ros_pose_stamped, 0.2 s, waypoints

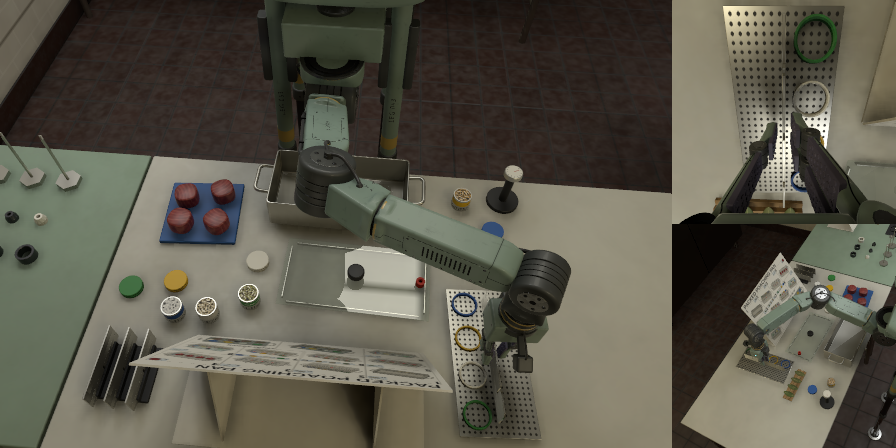R 737 339 47, 0 0 -100, 6 -100 0, 16. Base. Camera 1111 92 933, -57 -5 -82, -10 100 0
pose: {position: {x: 0.7372, y: 0.3390, z: 0.0474}, orientation: {x: 1.000, y: 0.029, z: 0.000, w: 0.001}}
gripper: {position: 0.0163}
base: {forward: 0.0000, left: 0.0000, turn_left: 0.000}

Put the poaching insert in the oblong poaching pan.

pose: {position: {x: 0.7368, y: 0.3392, z: 0.0472}, orientation: {x: 1.000, y: 0.029, z: 0.001, w: 0.001}}
gripper: {position: 0.0003}
